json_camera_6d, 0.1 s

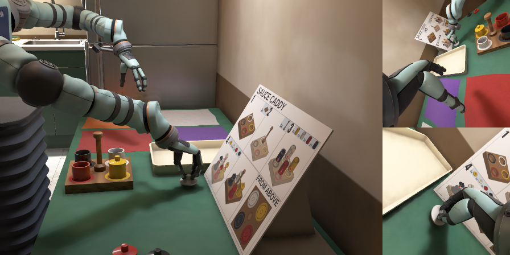R -8 127 1123, 5 95 31, 97 -11 20, 7, tips 13 28 104, 17 47 105, 4 48 105. L -201 -138 1402, -1 96 29, -75 -20 63, 81, tips 13 10 103, 18 -89 104, 3 -89 105. Base. Camera 483, 1 -96 -29
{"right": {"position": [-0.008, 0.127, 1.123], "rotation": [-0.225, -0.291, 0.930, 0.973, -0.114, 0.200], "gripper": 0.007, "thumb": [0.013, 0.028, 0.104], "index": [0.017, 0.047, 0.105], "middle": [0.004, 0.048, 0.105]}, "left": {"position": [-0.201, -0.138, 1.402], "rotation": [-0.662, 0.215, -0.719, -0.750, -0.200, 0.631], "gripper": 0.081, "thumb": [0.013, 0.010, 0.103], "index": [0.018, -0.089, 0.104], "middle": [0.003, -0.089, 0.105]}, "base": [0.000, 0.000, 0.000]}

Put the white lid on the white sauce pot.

{"right": {"position": [-0.007, 0.113, 1.119], "rotation": [-0.225, -0.290, 0.930, 0.973, -0.114, 0.200], "gripper": 0.000, "thumb": [0.013, 0.032, 0.103], "index": [0.017, 0.044, 0.104], "middle": [0.003, 0.047, 0.105]}, "left": {"position": [-0.201, -0.138, 1.402], "rotation": [-0.662, 0.215, -0.718, -0.750, -0.201, 0.630], "gripper": 0.081, "thumb": [0.013, 0.010, 0.103], "index": [0.018, -0.089, 0.104], "middle": [0.003, -0.089, 0.105]}, "base": [0.000, 0.000, 0.000]}
